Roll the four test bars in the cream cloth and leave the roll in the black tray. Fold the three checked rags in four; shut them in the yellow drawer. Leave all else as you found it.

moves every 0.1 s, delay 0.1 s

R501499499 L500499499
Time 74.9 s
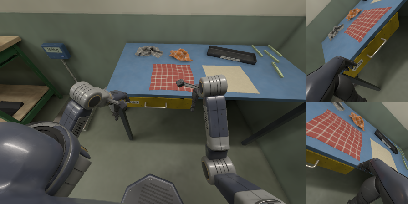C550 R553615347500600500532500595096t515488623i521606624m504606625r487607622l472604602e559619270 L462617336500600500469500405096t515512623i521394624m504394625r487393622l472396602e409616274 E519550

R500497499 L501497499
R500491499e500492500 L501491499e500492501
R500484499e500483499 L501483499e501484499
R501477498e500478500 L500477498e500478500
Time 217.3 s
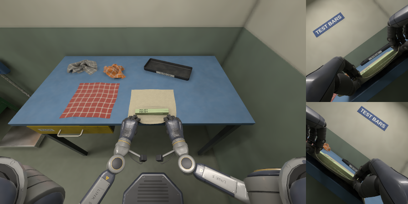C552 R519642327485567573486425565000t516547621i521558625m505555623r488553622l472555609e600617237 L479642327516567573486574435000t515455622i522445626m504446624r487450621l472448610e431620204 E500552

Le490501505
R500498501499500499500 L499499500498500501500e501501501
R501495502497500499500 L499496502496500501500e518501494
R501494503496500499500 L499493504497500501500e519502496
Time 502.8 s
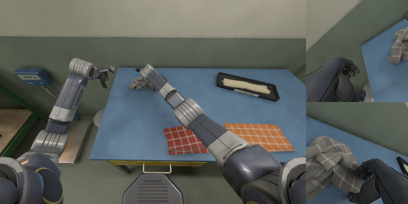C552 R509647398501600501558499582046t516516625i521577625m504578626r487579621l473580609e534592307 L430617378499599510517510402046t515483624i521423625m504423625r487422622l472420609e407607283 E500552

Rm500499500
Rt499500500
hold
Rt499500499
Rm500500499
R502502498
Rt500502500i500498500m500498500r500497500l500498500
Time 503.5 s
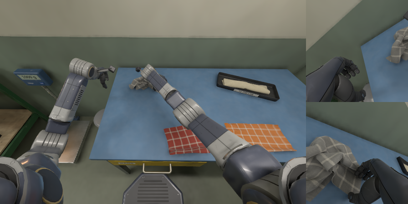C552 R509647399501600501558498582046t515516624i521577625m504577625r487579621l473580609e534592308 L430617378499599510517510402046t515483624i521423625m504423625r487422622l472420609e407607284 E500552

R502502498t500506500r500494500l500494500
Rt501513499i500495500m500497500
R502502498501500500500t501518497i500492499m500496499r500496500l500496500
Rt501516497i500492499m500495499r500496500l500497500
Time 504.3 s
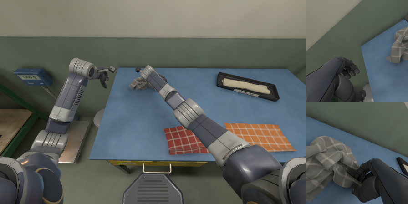C552 R509647399502600502557497582013t516538621i521564624m504568624r487567621l473570609e534593307 L430617378499599510517510402046t515483624i521423625m504423625r487422622l472420609e407607283 E500552

R502500498501500500500t500504499i500496500m500496500r500496500l500496500
Ri500497500r500497500l500497500
R502500498t500503500i500497500m500498501r500497500l500497500
Rt500503500i500497500m500498501r500497500l500497500
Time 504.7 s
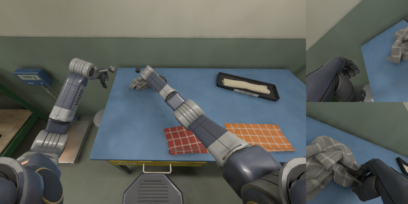C552 R509647399502600503557496582004t516542620i521560623m504563623r487563621l473565609e535593307 L430617378499599510517510402046t515483624i521423625m504423625r487422622l472420609e407607283 E500552

Rm500498501
R501501498501500499500t500504499i500496499m500497500r500497500l500497500
Rm500497500r500497500
Rt500504499i500496499l500497500
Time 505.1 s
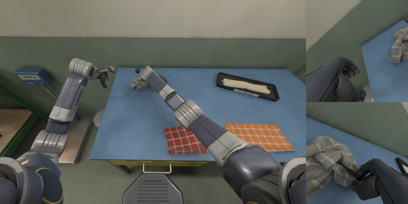C552 R509647399503600504557495582001t516543621i521558624m504560624r487559622l473561609e535593307 L430617378499599510517510402046t515483624i521423625m504423625r487422622l472420609e407607284 E500552

Rt500505499i500495499m500498500r500498500
R501501498501500500500m500498500
Rt500506498m500497500r500498500l500499500
R501501498501500499500i499494499l500498500
Ri499494498m500497499
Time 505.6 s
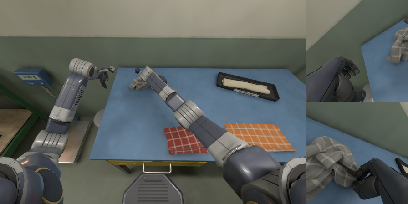C552 R509647399504600505557494582000t516543621i521558624m504559624r487557622l473559609e535594307 L430617378499599510517510402046t515483624i521423625m504423625r487422622l472420609e407607284 E500552

Rt501507498i499493498m500497499r500499500
Rm500496499r500499500
Rl499499500
Rt501508497i500492498r500499500
Rr500499500l500499500
R502501498m500496499l500499500
R502498497t501509497r500499500l500499500
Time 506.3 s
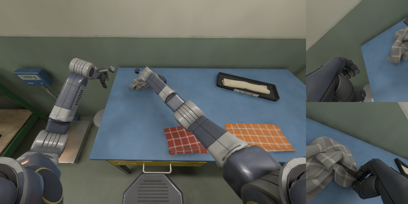C552 R509647399505600506557492582000t516543622i521557625m504557624r487554622l472556609e535594307 L430617378499599510517510402046t515483624i521423625m504423625r487422622l472420609e407607284 E500552

R502495497500499500500i500492497r500499500l500499500
R502493498m500496499r500499500l500499500 L502499499
R503492498500498501500t501510496i499491497r500499500l500499500 L502499498
R503493497i499491497 L502499498
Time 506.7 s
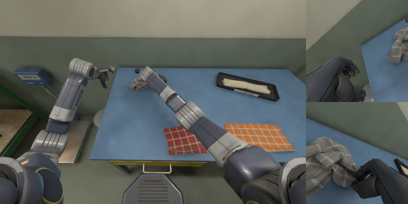C552 R509646398505600506556492582000t516543622i521557625m504556625r487553622l472555609e536595306 L430617378499599510517510402046t515483624i521423625m504423625r487422622l472420609e408606283 E500552

R504495497500498500500r500499500l500499500 L502499499
R506496496500496500500 L505500499
R509496495499494500500 L508500498500499500500
R514496493499493500500 L512500497499499500500
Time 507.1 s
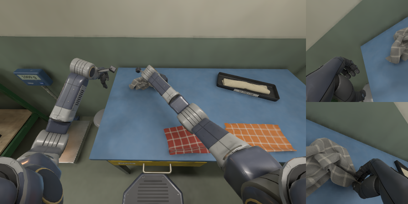C552 R510643397504600506553493585000t516543622i521557625m504555625r487552622l472554609e540598305 L431617378499599510517510402046t515483624i521423625m504423625r487422622l472420609e408607284 E500552

R517497492499493501500 L516501497
R520498491499494501500m500497499 L519501497
R522497490499494500500e523513492 L521502497499500500500
R523497489499493500500e524512491 L523502497
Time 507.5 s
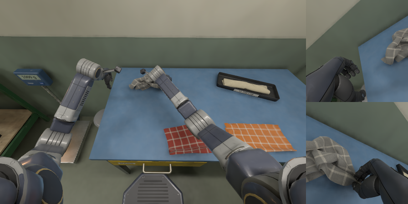C552 R517642394502600505544495590000t516543622i521557625m504555625r487552622l473554609e548605302 L437618377499600509518509402046t515483624i521423625m504423625r487422622l472420609e410607285 E500552

R524498490499493501500 L523502497499500500500
R523499490499493501500r500499500 L523502497
R522499491500493500500 L522502497499500500500
R520499491499494500500 L520502497e506497508
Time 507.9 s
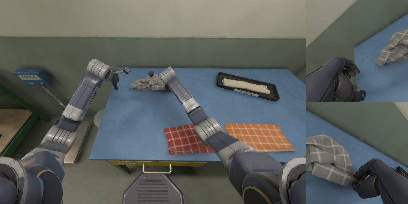C552 R527642390501600504534496594000t516543622i521557625m504555625r487552622l473554609e557610297 L447619376499600508518508402046t515483624i521423625m504423625r487422622l472420609e414607288 E500552

R519499491499494500500 L520502497499501500500
R518500491499494501500 L520502497
R518500491499495501500 L521502497499500500500
R518499491499495500500 L522503497
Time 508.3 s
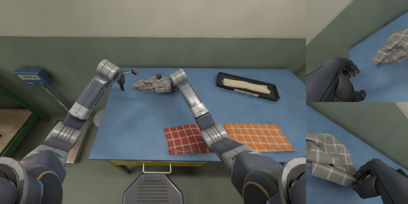C552 R536641387501600503525497597000t516543622i521557625m504555625r487551622l473554609e563614292 L456620375499600506517506402046t515483624i521423625m504423625r487422622l472420609e417606291 E500552

R518499492499494500500 L521503498
R518500492499494500500 L521503498499500499500
R518500491499494500500 L522503497
R518500491499494500500 L523503497499500500500
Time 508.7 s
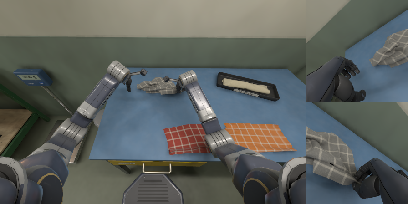C552 R543642383500600501516499599000t516543622i521557625m504555625r487551622l473554609e568617288 L466622375499600505517505402046t515483624i521423625m504423625r487422622l472420609e422606294 E500552

R517501492499495500500 L521503497e510495509
R511500495500497500500 L513501498
hold
hold
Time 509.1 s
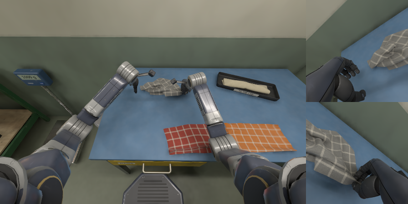C552 R550642380500600500509500600000t516543622i521557625m504555625r487551622l473554609e570619284 L474623374499600504517504402046t515483624i521423625m504423625r487422622l472420609e425605297 E500552

hold
hold
hold
R499499499
hold
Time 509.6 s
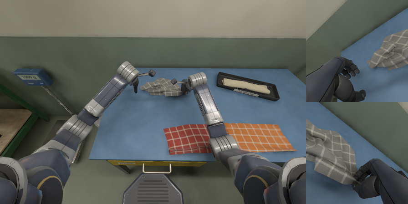C552 R550642380500600500509500600000t516543622i521557625m504555625r487551622l473554609e571619284 L474623374499600504517504402046t515483624i521423625m504423625r487422622l472420609e425605297 E500552

R499500499
hold
hold
R500498499500498500500 L509504500500502500500t500498500i500503500m500503500r500503500l500503500
R500497499500495500500 L517509501501504500500t501496500i500502500m500501500r500505500l500505500
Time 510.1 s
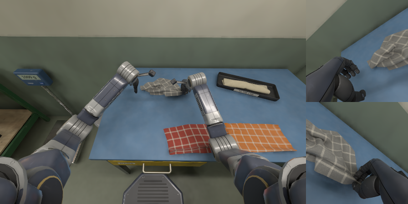C552 R550642380500600500509500600000t516543622i521557625m504555625r487551622l473554609e570619284 L474623374499600504517504402046t515483624i521423625m504423625r487422622l472420609e425605297 E500552

R500497499500495500500 L520512501501504500500t500498500i500503500m500503500r500503500l500503500
R500498499500495500500 L519511501501504500500t500498500i500501500m500501500r500505500l500505500
R500498499500495500500 L518511501501505500500t500493499i500504499m500503499
R500497499500495500500 L517511501501505500500t500496500i500505500m500505500r500505500l500505500
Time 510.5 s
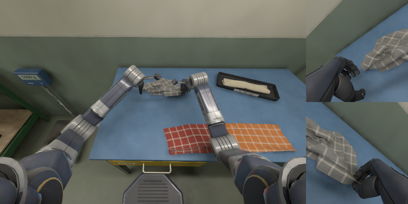C552 R550641380500600500502500600000t516543622i521557625m504555625r487551622l473554609e571618284 L482628375499600505511505401040t515481624i521426625m504425625r487427622l472425609e429606298 E500552

R500497499500495500500 L515510501501504500500t500497500r500504500l500504500
R500498499500495501500 L515510500501504500500t500498501i500503501m500504501r500505500l500505500
R500498499500495500500 L514510500501505500500i500504500m500505500
R500498499500495500500 L513510501501505500500t500497500i500505500m500505500r500504500l501504500
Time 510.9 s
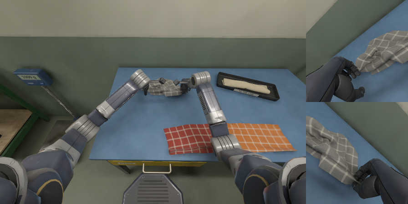C552 R550641380500600500494500600000t516543622i521557625m504555625r487551622l473554609e572618284 L489633376499600506504506400031t515476624i521431625m504430625r487433622l472431609e432607298 E500552

R500498499500496500500 L512510501501504499500t500495500i500506500m500505500
R499497499500497500500 L512510501501504499500t500495500i500505500m500505500r500504500l500503500e503498502
R499497499500497500500 L511511501500504500500t500496500i500504500m500504500l500502500
R500498499500497500500 L511510501500504500500t500496500i500504500m500504500r500503500l500503500
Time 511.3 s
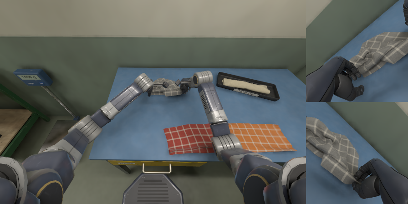C552 R550640380500600500488500599000t516543622i521557625m504555625r487551622l473554609e573617285 L495638377500600507497507400019t515471624i521437626m504437625r487437622l473435609e434607298 E500552

R500498499500498500500 L510510501501504500500t500499500i500501500m500501500
R500498499500498500500 L509509501501504500500t500493498i500504499m500502499r500503500l500503500
R500498498500497500500 L507507501500504500500t500499500i500501500m500501500
R500498498500497500500 L505506501500503500500t500495498i500503499m500502499l500502500
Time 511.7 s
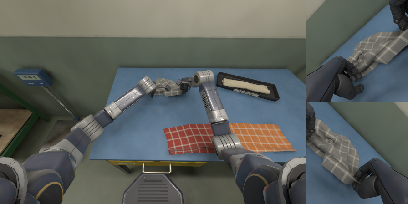C552 R550639380500600500484500599000t516543622i521557625m504555625r487551622l473554609e573617285 L500643378500600507491507401012t515467624i521441625m504440625r487440622l473438609e436607299 E500552

L502505502500502500500t499500501i500501500m500502500
L501504502t500498500m500501500r500503500l500502500
L501502502t501493498i500504499m500501500r500504500l500504500
L501501502t500499500i500499500m500499500r500502500l500502500
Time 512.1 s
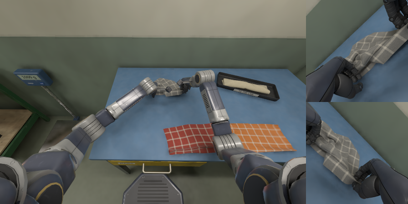C552 R550639380500600500481500598000t516543622i521557625m504555625r487551622l473554609e574617285 L501646379500600507488507401007t515464624i521443625m504442625r487443622l472441609e437607299 E500552

L500500503t500495499i500502500m500501500r500503500l500503500
L500499503t499503502i500498501r500497500l500497500
L501499504t500498500i500502500r500502500l500502500
L500499505t500503501i500499500r500497500l500497500
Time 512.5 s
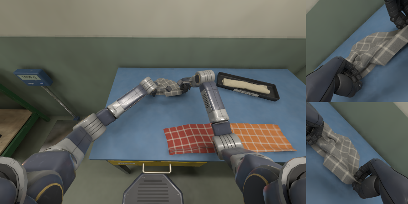C552 R550639380500600500481500598000t516543622i521557625m504555625r487551622l473554609e574617285 L502646381500600507488507401002t515460623i521444625m504443625r487445622l472443609e438607300 E500552

L500499506
L501499507
L501499508
L500499508
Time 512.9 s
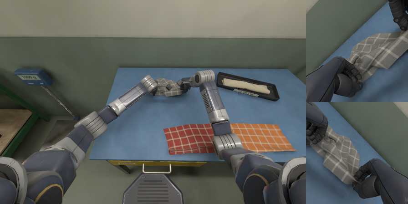C552 R550639380500600500481500598000t516543622i521557625m504555625r487551622l473554609e574617285 L502646384500600507488507401005t515463624i521443625m504443625r487443622l472441609e440605301 E500552

hold
hold
R499499499 L500499499
hold
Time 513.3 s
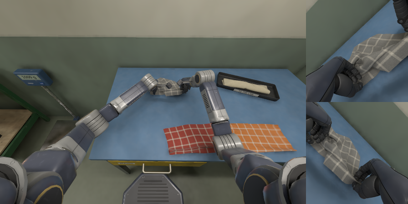C552 R550639380500600500481500598000t516543622i521557625m504555625r487551622l473554609e574617285 L502646386500600507488507401005t515463624i521443625m504443625r487443622l472440609e441604302 E500552

L499499499501500499500
L499500499504500499500
L500500499507500499500
L500501499
L500502499t500503500i500498500m500498500r500498500l500498500
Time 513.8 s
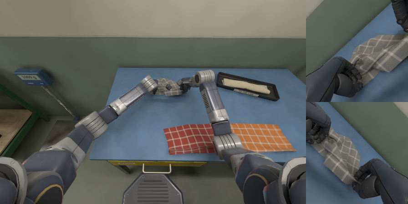C552 R550639380500600500481500598000t516543622i521557625m504555625r487551622l473554609e574617285 L503646386502599512488512402005t515463624i521443625m504443625r487443622l472440609e440606301 E500552

L500502500
L500502501499500500500t500505500i500496500m500496500r500496500l500496500
L500501501498500500500t500506501
L499501502t500507501i500496501m500496501r500496500l500496500
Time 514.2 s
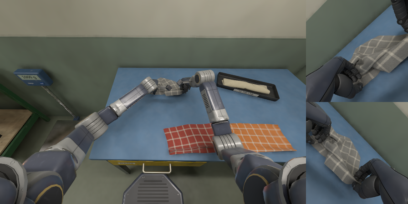C552 R550639380500600500481500598000t516543622i521557625m504555625r487551622l473554609e574617286 L503646387502599513488513402009t515465624i521441625m504441625r487440622l472438609e440606301 E500552

L499501502498500501500t500507501
L500502501t500509500i500496500m500496500r500496500l500496500
L500502501499500500500t500508501
L499502501498500500500t500509501i500496500m500497500r500497500l500497500
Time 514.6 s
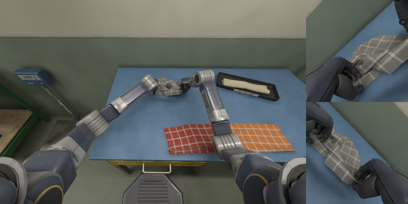C552 R550639380500600500481500598000t516543622i521557625m504555625r487551622l473554609e574617285 L503646388501599511488511401018t515470624i521437626m504437626r487436622l472434609e441604302 E500552

L499501501t501509501m500497500r500497500
L500502500t500510500i500496500m500496500r500496500l500496500
L500502500499500500500
L499502501498500500500t501510500i500495500m500495500r500496500l500495500
